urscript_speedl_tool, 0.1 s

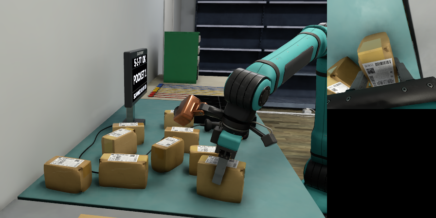R 149 338 653, -19 98 8, -37 0 -93, 57. Camera 1219, 0 26 97, 100 -2 0

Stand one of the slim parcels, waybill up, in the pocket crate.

speedl(in_tool([-0.003, 0.001, -0.010, 0.00, 0.00, 0.00]), a=5)
rq_move(132)
